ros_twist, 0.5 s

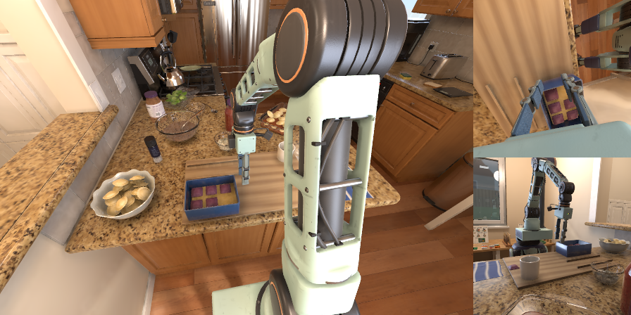R 439 24 1044, -17 1 -98, -98 -3 17, 47. Base. Camera 2 122 1553, 72 -12 -68, -16 -99 0

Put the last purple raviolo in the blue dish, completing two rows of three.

twist: {linear: {x: 0.054, y: -0.234, z: -0.034}, angular: {x: 0.02, y: -0.14, z: 0.04}}
gripper: {position: 0.056}
cmd_vel: {linear: {x: 0.000, y: 0.000}, angular: {z: 0.000}}
